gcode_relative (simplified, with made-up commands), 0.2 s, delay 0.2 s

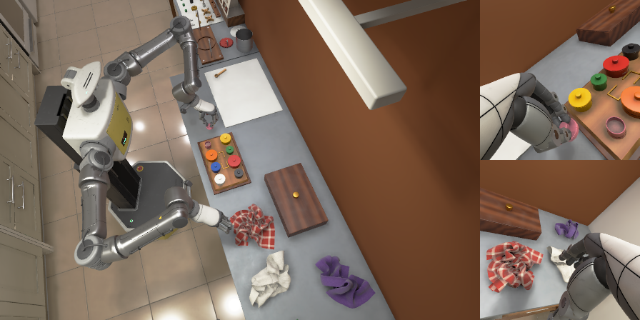R 577 -458 1116, 0 0 -100, 97 -26 0, 104, tips 9 -10 133, 25 112 135, 7 113 135, -11 113 131. L 514 104 964, 0 -17 -98, -100 -2 1, 6, tips 16 -37 134, 25 -59 135, 8 -59 135, -12 -46 60. Base. Camera 723 -833 2366, -3 46 -89, 100 1 -3

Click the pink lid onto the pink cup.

T1 G91 G1 X0.0 Y-0.3 Z-0.1
T2 G91 G1 X-5.5 Y-23.0 Z-11.7 A0.0 B-0.2 C-1.6 S0.0
T2 M100 (thumb) 0.0 0.0 -0.9
